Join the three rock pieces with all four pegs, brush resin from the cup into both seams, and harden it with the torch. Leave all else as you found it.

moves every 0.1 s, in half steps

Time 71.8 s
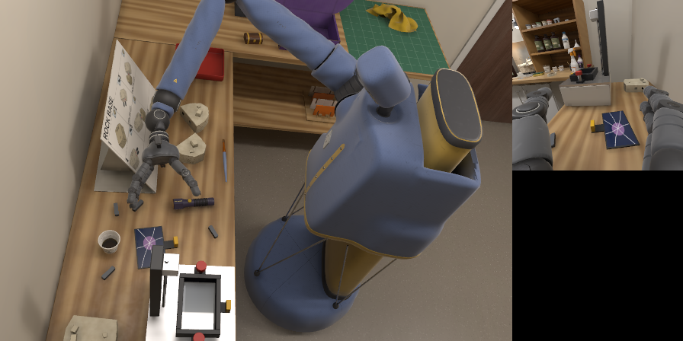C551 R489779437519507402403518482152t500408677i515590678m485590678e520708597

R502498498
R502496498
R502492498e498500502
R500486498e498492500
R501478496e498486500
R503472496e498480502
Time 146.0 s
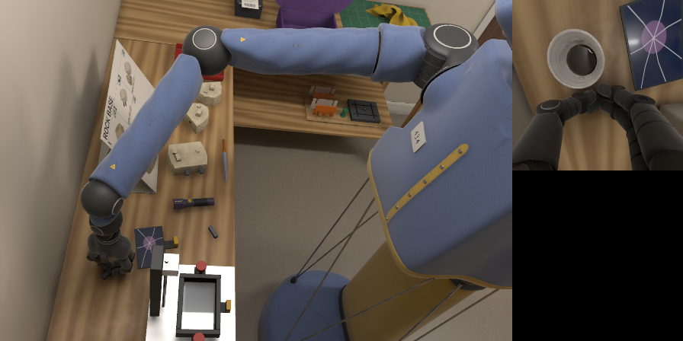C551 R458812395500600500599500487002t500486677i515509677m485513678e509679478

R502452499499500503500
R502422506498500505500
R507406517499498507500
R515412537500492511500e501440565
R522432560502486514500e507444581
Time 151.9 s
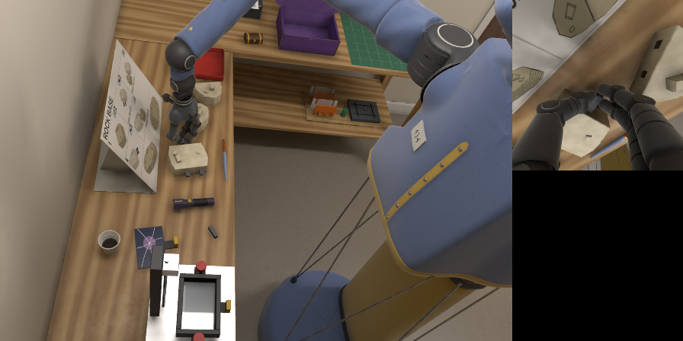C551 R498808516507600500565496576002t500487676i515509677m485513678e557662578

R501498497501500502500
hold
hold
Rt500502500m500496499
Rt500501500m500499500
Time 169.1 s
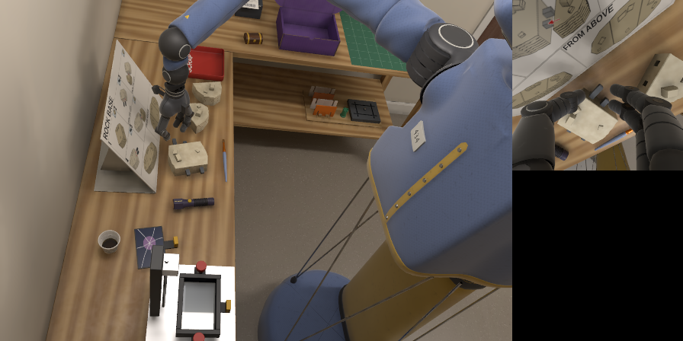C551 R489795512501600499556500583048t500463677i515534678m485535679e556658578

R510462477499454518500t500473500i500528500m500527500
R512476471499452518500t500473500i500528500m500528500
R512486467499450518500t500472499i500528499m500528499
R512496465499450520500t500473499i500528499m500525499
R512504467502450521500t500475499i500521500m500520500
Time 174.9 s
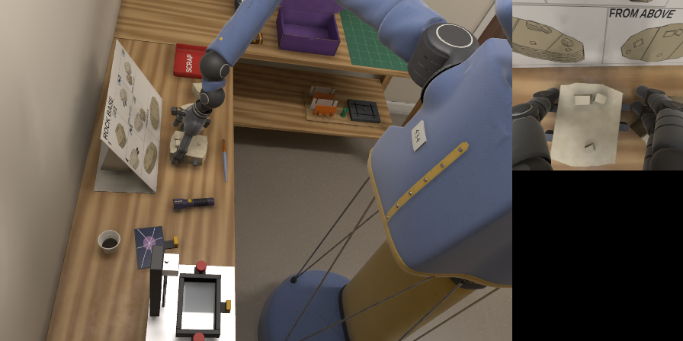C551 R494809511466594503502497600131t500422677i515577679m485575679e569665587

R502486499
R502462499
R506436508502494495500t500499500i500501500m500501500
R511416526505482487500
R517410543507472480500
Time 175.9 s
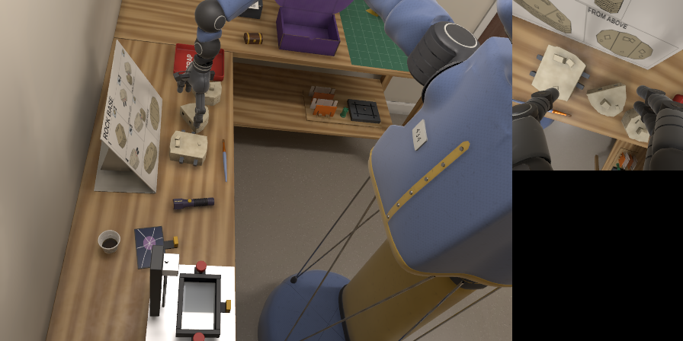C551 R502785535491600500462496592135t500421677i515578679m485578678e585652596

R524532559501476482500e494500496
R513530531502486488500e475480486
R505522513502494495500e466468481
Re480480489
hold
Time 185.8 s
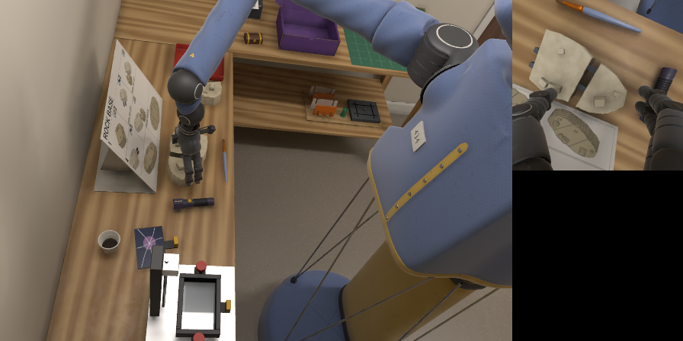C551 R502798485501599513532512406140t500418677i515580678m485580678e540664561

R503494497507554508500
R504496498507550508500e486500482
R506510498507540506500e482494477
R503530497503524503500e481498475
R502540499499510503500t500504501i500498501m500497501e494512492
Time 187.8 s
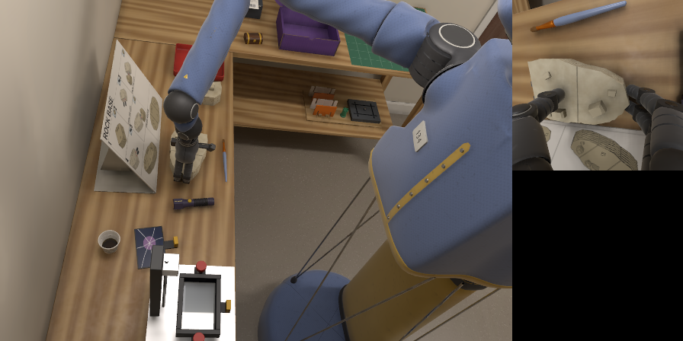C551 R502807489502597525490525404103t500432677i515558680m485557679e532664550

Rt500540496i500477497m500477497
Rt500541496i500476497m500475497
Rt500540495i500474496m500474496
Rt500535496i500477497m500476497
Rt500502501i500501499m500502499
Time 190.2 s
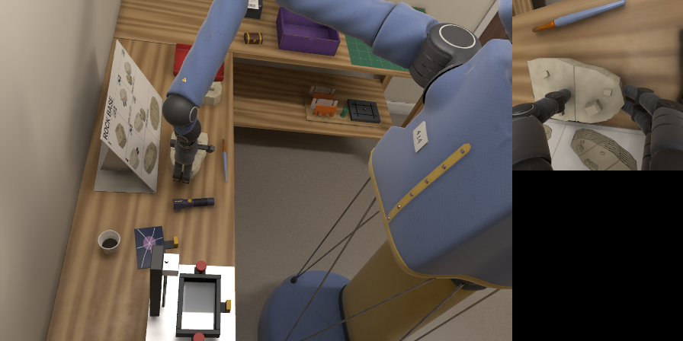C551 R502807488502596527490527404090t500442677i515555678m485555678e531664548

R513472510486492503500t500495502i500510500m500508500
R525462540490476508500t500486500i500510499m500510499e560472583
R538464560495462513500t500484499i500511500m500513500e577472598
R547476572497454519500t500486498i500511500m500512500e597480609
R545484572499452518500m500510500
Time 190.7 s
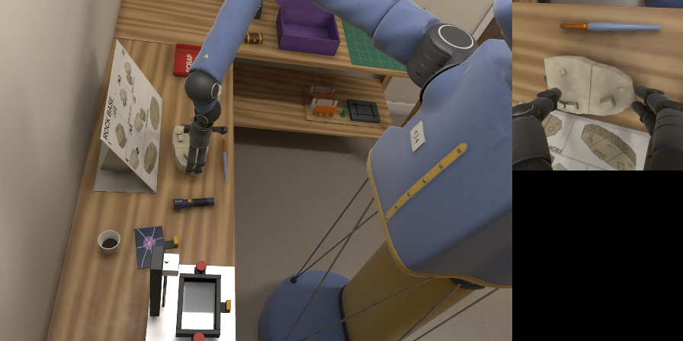C551 R508800500488597520513522403132t500422678i515577678m485577678e547658568

R539490568502454516500m500505500e607492597
R534492566502456514500m500501500e617490590
R533492571505454511500m500498500e627492593
R537492580509450505500i500499500m500496500e637504587
R533488586515448500500e639514575
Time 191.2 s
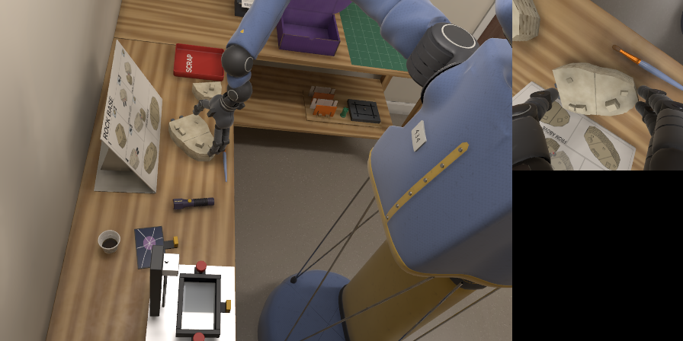C551 R517798519470594514550528418137t500420676i515579678m485580678e578656592

R530488589521448494500m500497500e632532563
R523488594525448492500e616524546
R514490593526448489500e594512535
R506484593523448488500
R500484595520448485500
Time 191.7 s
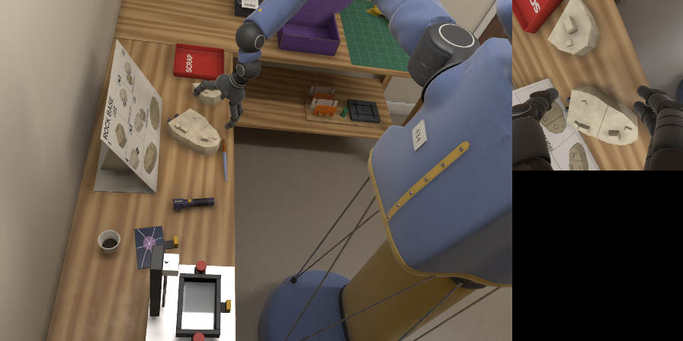C551 R522795545470594517584535459135t500420676i515578678m485577678e607660605

R495486593512448482500m500501500
R489484589501448476500
R483484585495450472500
R481486581492452471500
R480488573492456471500
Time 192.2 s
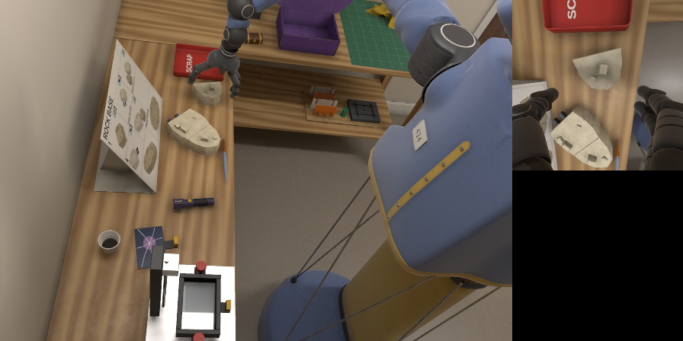C551 R519792566483598508598517500136t500420676i515578678m485578678e617658607

R483488563493462473500
R488496546494472481500
R495508526498484490500
R502510510500494496500e474496495
hold
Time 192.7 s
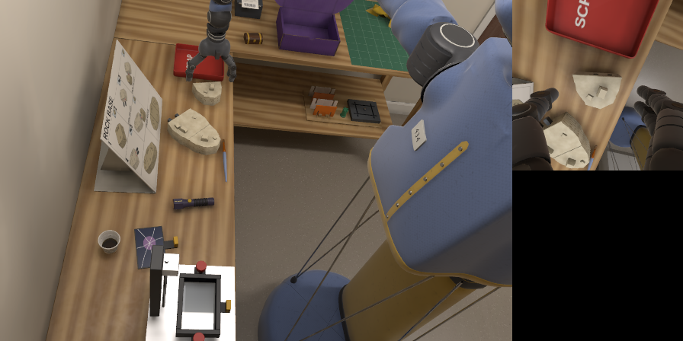C551 R516793580500600499596500526136t500420676i515578678m485578678e610657606

hold
hold
R501502497
R501520497
R501540497502498499500t500504500i500496500m500495500
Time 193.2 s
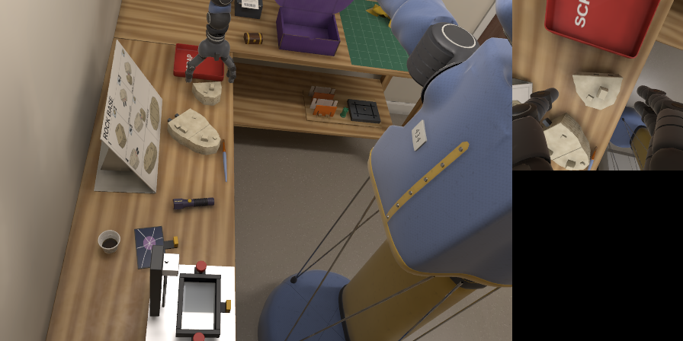C551 R516795579500600500596500526136t500420676i515578678m485578678e608657605

R502554499t500505500i500495500m500494500
R501556497t500505500i500495500m500494500
R501546497i500496500m500496500
R504530498t500502500i500497500
R503512497t500502500
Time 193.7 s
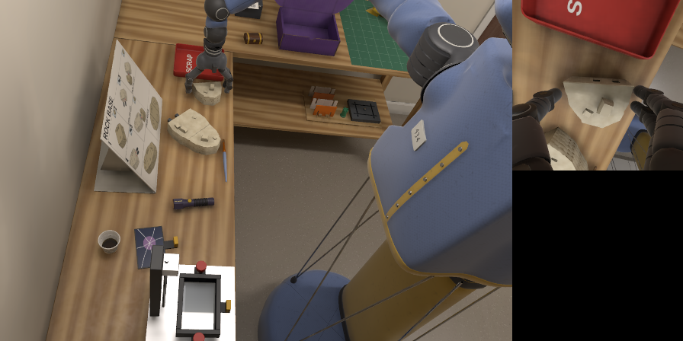C551 R516808580501600500596499527123t500426677i515572678m485571678e602660603

Rt500500501i500498500m500497500
Rt500506501i500494501m500493501
Rt500501500i500498500m500497500
Rt500507501i500495501m500494501
Rt500504499i500494499m500493500
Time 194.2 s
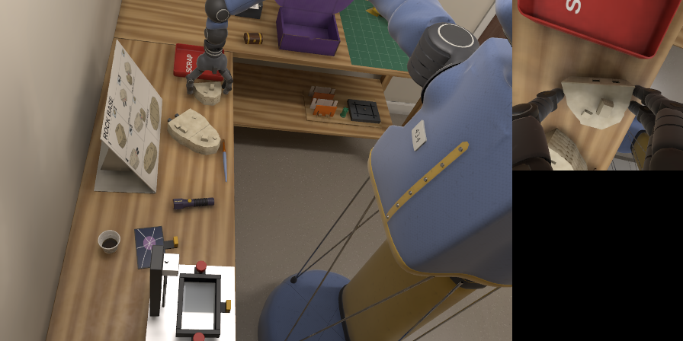C551 R516809579500600500596500527115t500430677i515568678m485566678e602661603

Rt500510499i500489499m500488500
Rt500508499i500489500m500489500
Rt500508500i500502500m500495500
Rt500498500i500497500m500499500
Rt500505501i500492500m500495500
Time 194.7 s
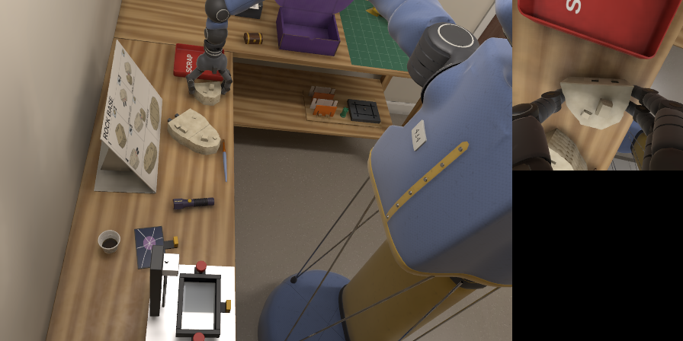C551 R516809579500600500596500527100t500437677i515562678m485558678e602661603

Rt500511501i500485500m500489500
Rt500515500i500486500m500488499
Rt500517500i500484500m500486499
Rt500519499m500486499
Ri500484499
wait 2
R501474497500502500500
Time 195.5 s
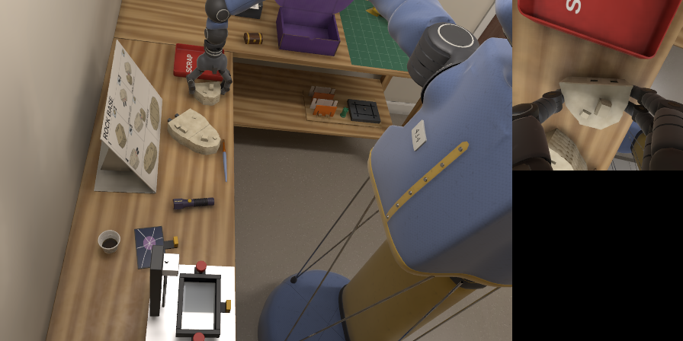C551 R516808579500600500596500527097t500437677i515559678m485555678e602661603

R500456496500508500500
R499462487500528500500
R498480479500546500500
R497492477500556500500e485498495
R495496476501558502500
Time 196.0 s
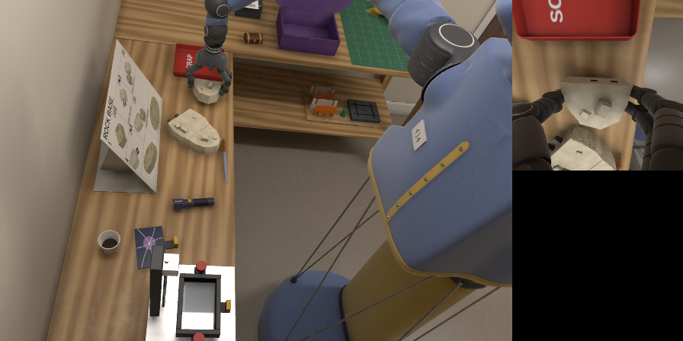C551 R515803576500600500600500491097t500437677i515559678m485555678e603660604

R494496474501558502500
R498496475500558500500
R498494475498558501500
R496496476498558501500
R496496474500558500500
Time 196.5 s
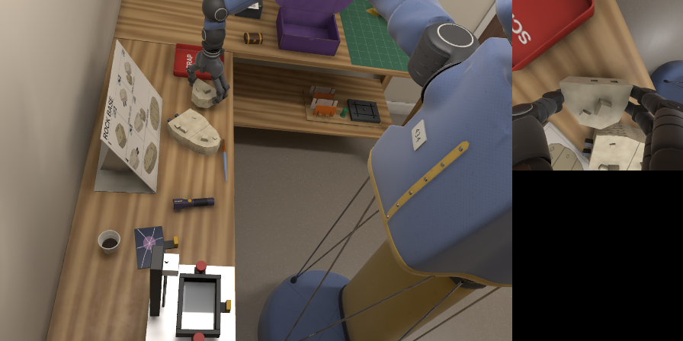C551 R513803569500600500580500440097t500437677i515559678m485555678e601661603

R496496474500558500500e480500493
R496496476500558500500e480500493
R496494476501558502500e487506495
R498494475501558502500e487508495
R496496476498558501500e484506493
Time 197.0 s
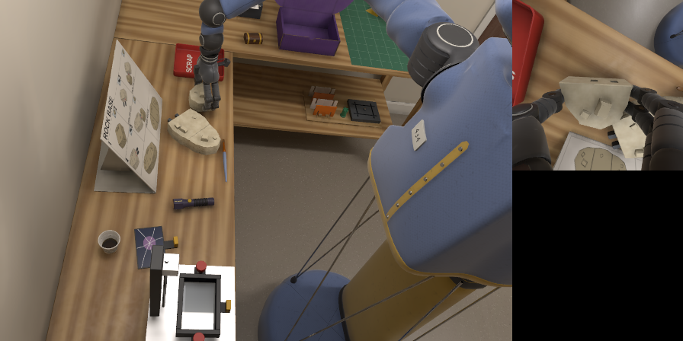C551 R512803563500600501537501407097t500437677i515559678m485555678e597661601

R496496474498558501500e484508493
R496496476500560500500e484506493
R496496476501560502500e484506493
R496496476501558502500e484504493
R496496474498558501500
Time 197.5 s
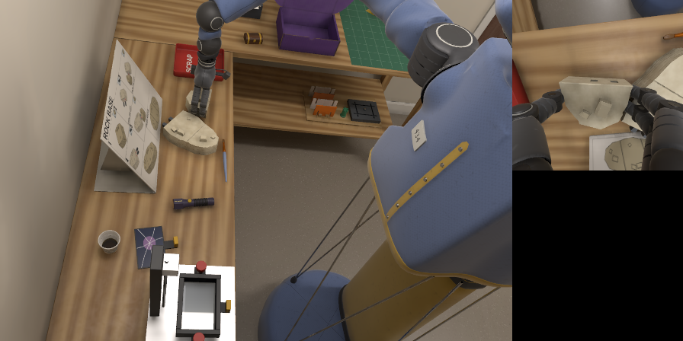C551 R510803557500600500482500402097t500437677i515559678m485554678e594662600

R496496474498558501500
R496496476500558500500
R496496476500558500500
R496496474500558500500
R494496474501560502500e482502492
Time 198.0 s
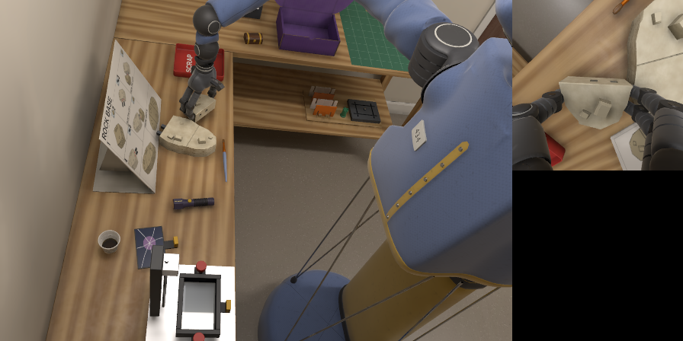C551 R509803550500600500433500426097t500437676i515558678m485554678e591664598

R494496474501560502500
R496496474500558500500
R498496475500558500500
R496496476501558502500
R496496476500558500500
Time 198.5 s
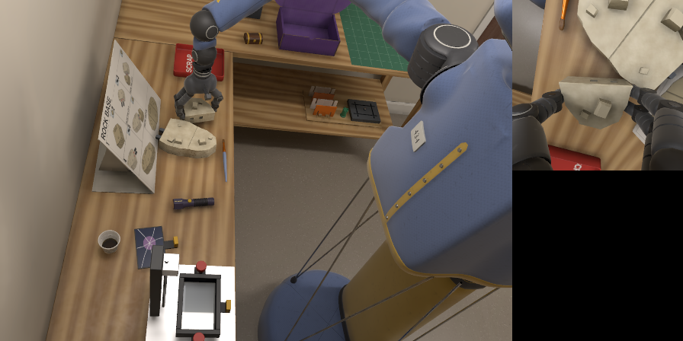C551 R507803544500600500404500473097t500437676i515558678m485554678e587665597

R496496476500558500500
R497500477500552500500e486504493
R498504479499542503500e485506491
R499512487501526502500e491508495
R502522495500510500500e491512495
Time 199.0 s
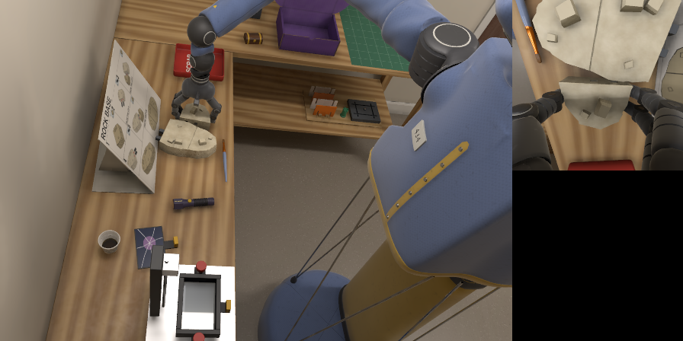C551 R506805540500600501401500510097t500437676i515558678m485554678e583667595

R501516497
hold
hold
hold
R502494516
R500492537500498500500
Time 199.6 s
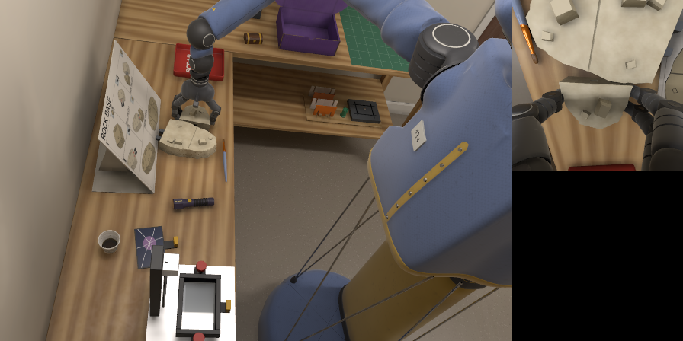C551 R506807541500600500401500510097t500437676i515558678m485554678e583668595

R497492551500494500500
R494494554500490500500
R494496554500486500500
R494496548503486501500
R495502530503492501500
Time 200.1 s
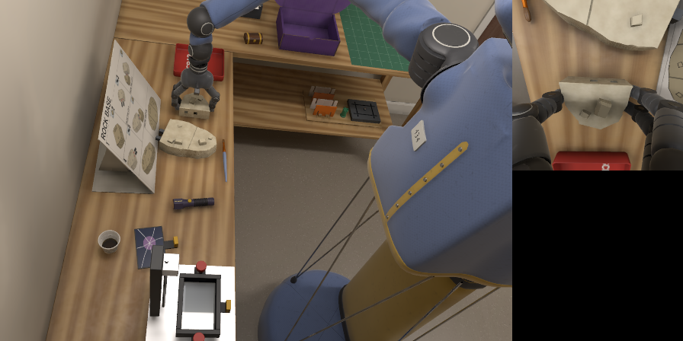C551 R504807555500600500400500500097t500437676i515558678m485554678e588667597

R498508512
R501506502
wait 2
R504498498t500514500i500488500m500490499
Rt500505500i500496500m500497500
Rt500499500i500501500m500501500
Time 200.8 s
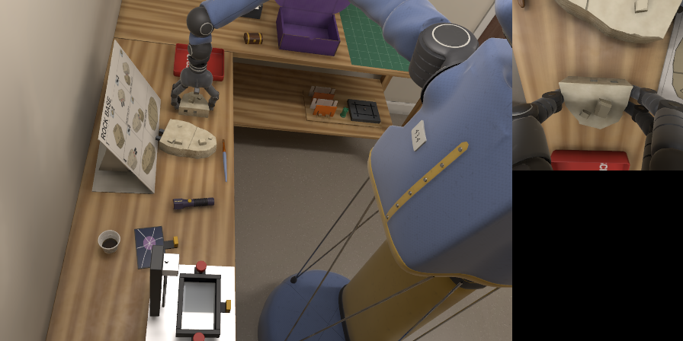C551 R504809557500600501400500499098t500436676i515559678m485555678e588668597

Rt500498500i500502500m500502500
Rt500497500i500503500m500503500
Rt500496500i500504500m500504500
Rt500490500i500511500m500515500
Rt500490500i500513500m500517500
Rt500493500
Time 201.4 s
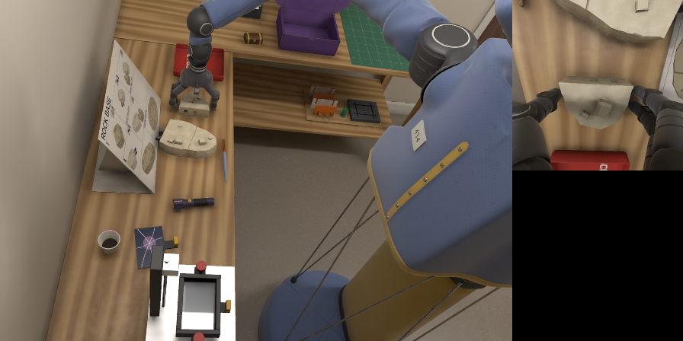C551 R504809557500600501400500499121t500426676i515570678m485568678e588668597

Ri500505500
hold
hold
hold
hold
R501492497
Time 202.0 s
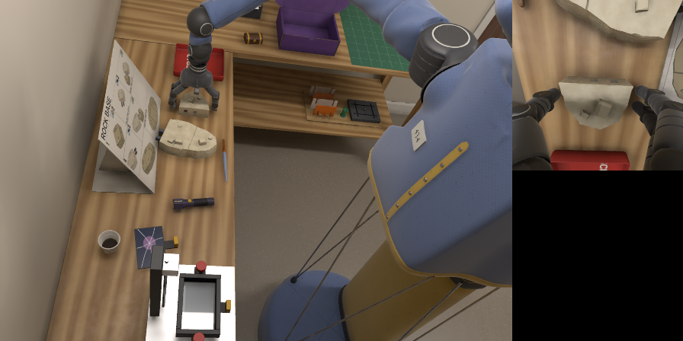C551 R504809557500600501400500499129t500424676i515575678m485574678e588668597

R501474497e501486502
R503452497500498500500t500497500i500503500m500504500
R503434490500490500500t500490500i500510500m500510500
R500430478500482500500t500491500
R495452461499466498500
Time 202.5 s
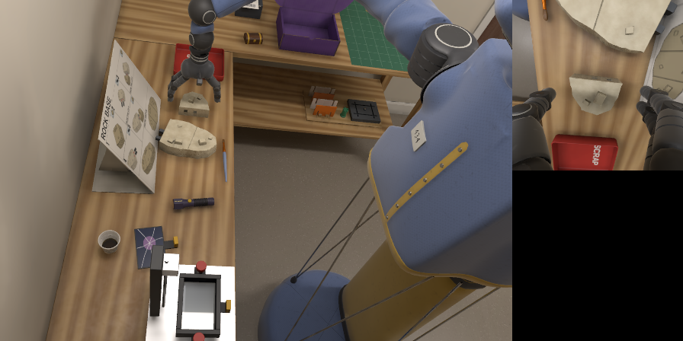C551 R503795554499600500401499489147t500414676i515584678m485584678e591663599

R493478445499450498500
R488490438502444499500
R490492439502444499500
R492492438499444498500e462494481
R494492438499444498500
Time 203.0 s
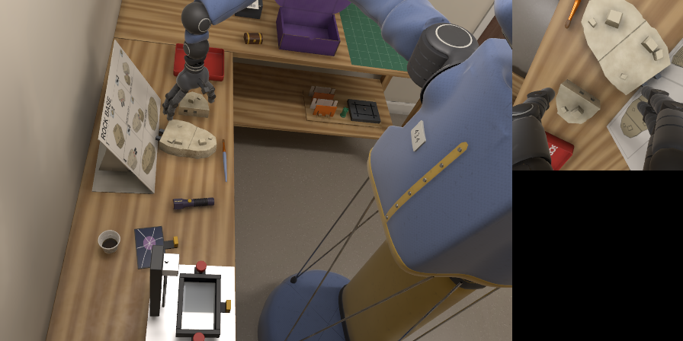C551 R500793539500600500420500441148t500414676i515585678m485584678e582662594

R494492438500444500500
R493494440500444500500
R491492441500444500500
R491492441500446500500
R493492445500452500500e465498478
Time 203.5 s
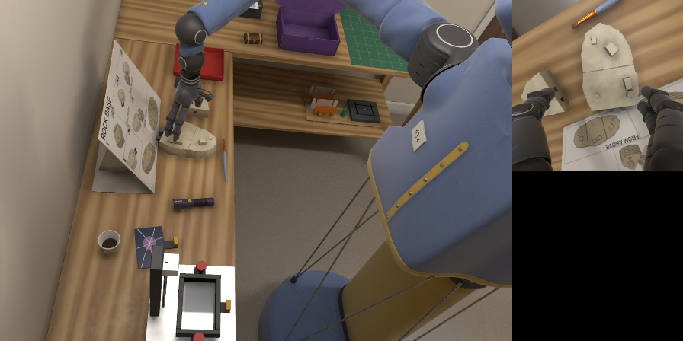C551 R498792523500600500460500408148t500414676i515585678m485584678e572662589

R496494454500460500500e471492482
R498500468500472500500
R501506482500484500500
R501504491
R501500497500498500500
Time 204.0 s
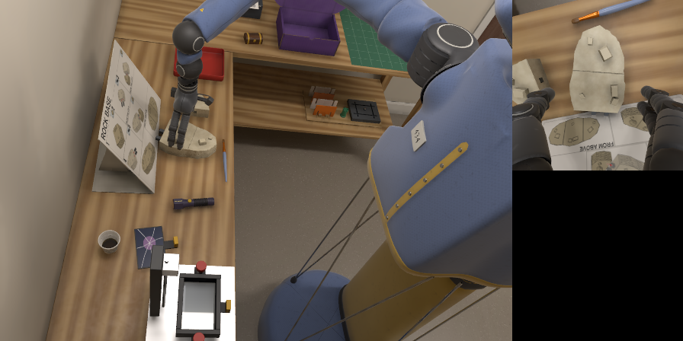C551 R497793517500600500478500402148t500414676i515585678m485584678e567662585

hold
hold
R503518497
R505542496500502500500t500502500i500499500
R506554498t500506501i500496501m500497501
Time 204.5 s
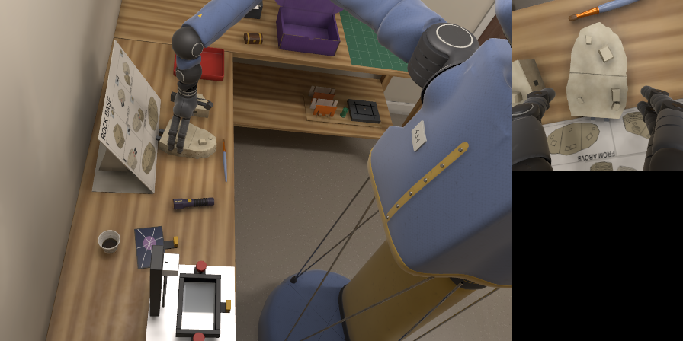C551 R497799517500600500478500403147t500415676i515584678m485584678e565664584

R503552497t500502500i500498500m500498500
R504544498t500505501i500496501m500496501
R503530497t500498500i500500499m500500499
R504514498i500501500
hold
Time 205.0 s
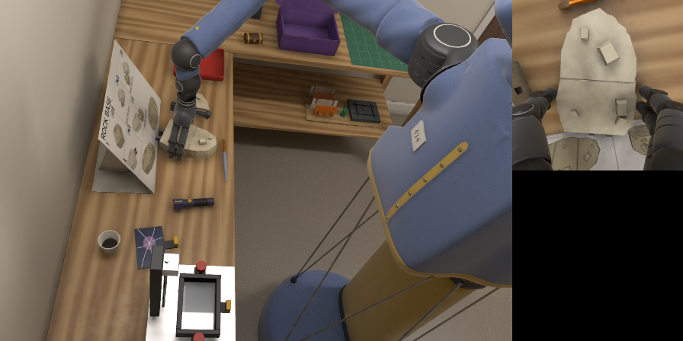C551 R497809517500600500478500403143t500416677i515582678m485582678e564669582

Ri500501500m500501500
Rt500504499i500495500m500495500
Rt500512499i500488500m500487500
Rt500512500i500488500
Rt500509500i500488500m500489500
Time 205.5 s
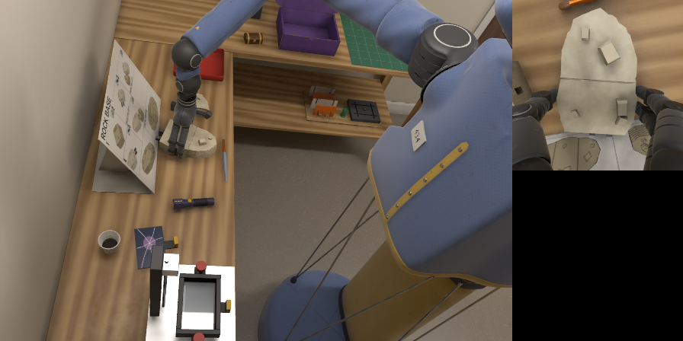C551 R497809517500600500478500403125t500425676i515573678m485572678e564669582

Rt500494500i500495500m500499500
Rt500495500i500499500m500498500
Rt500508503i500493501m500490502
Rt500522503i500484501m500481502
Rt500531502i500477501m500475501
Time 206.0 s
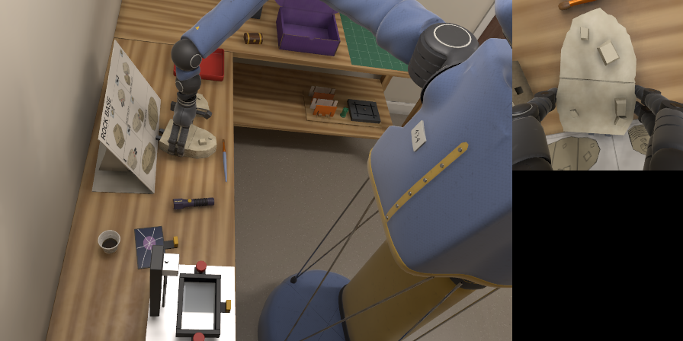C551 R497809517500600500478500403120t500425677i515567678m485569678e564669582

hold
Rt500531500i500475500m500472500
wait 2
Rt500531501
hold
R503494497
R512482497500502500500
R518470497500506500500e513486512
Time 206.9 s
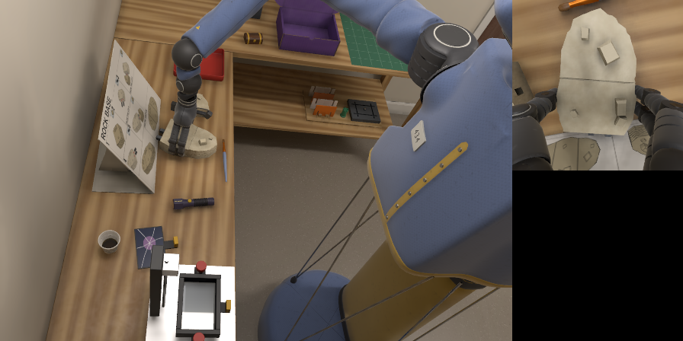C551 R498808517500600500477500403120t500425677i515566678m485569678e565669583

R519472494501522502500e510488509
R518478491500538500500
R517488489499548498500
R513490490500552500500
R509492496500552500500
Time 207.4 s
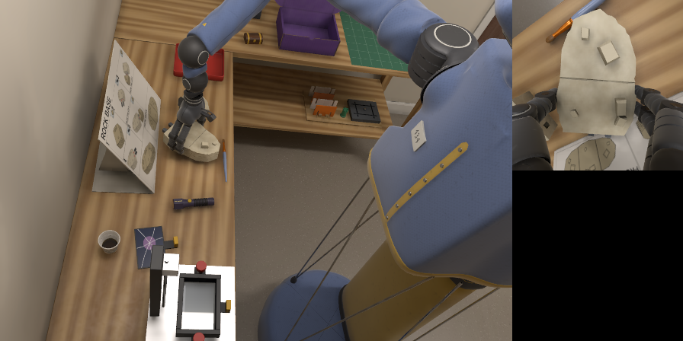C551 R502804515499600500445500417120t500425677i515566678m485569678e567668585

R509494501500552500500
R508494503500552500500e506502504
R507494506500552500500
R506494508500552500500
R507498512499550498500
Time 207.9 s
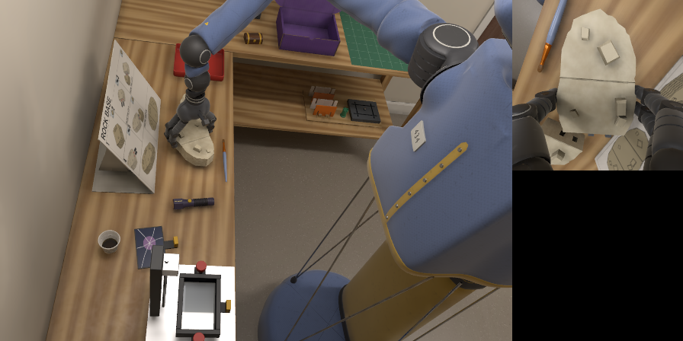C551 R504804516500600501412500453120t500425677i515566678m485569678e569669586

R506498515498548501500
R506498515498546501500e515500509
R508500519500544500500
R504500520500538500500
R505506522500524500500
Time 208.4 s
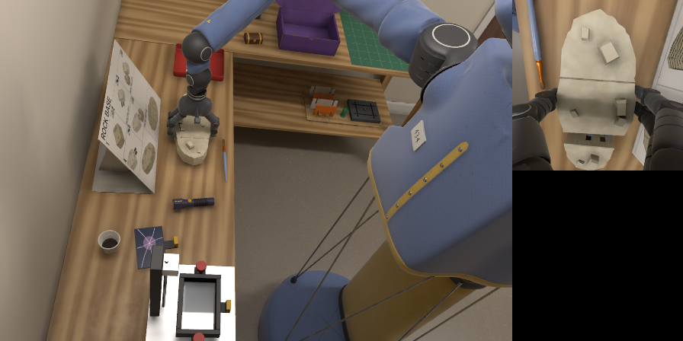C551 R505806522500600500400500494120t500425677i515566678m485569678e573670589

R503508523
R502504514
R502498504
hold
hold
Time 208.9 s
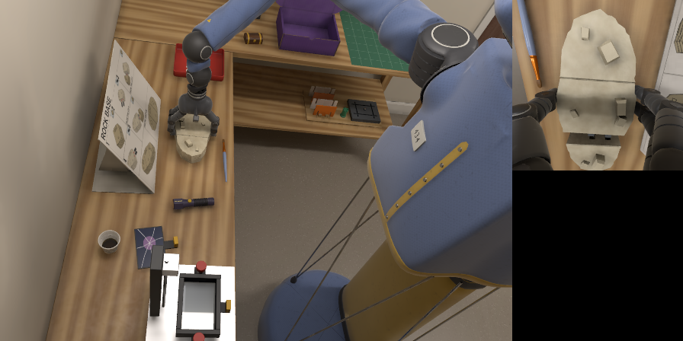C551 R505808525500600500400500498120t500425677i515566678m485569678e575671589

R500498506
R498504516
R499502518
R501496513
R502496510
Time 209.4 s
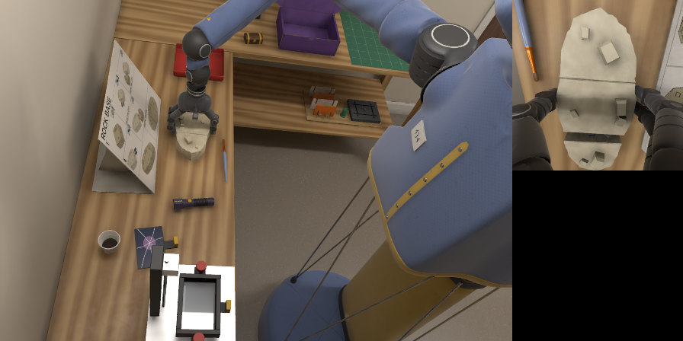C551 R504809529500600500400500498120t500425677i515566678m485569678e576671590

R501496508
R502496506
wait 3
R502498499t500516502i500488501m500486501
Rt500499500i500499500m500500501
Rt500499500i500501500m500502500
Rt500498500i500503500m500503500
Rt500497500i500503500m500503500
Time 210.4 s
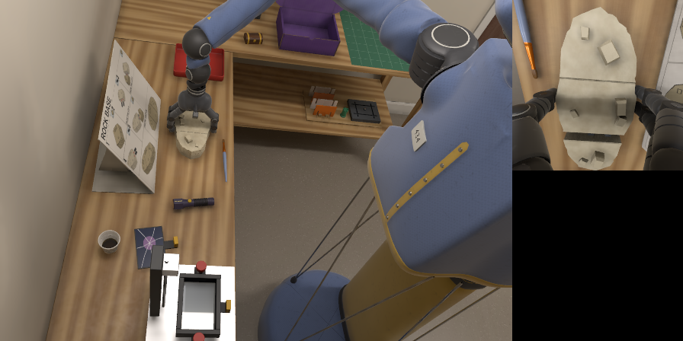C551 R504809530500600500400500498126t500422676i515569678m485572678e577671591

Rt500494500i500510500m500507500
Rt500492500i500513500m500510500
Rt500495500
Rt500499500
hold
hold
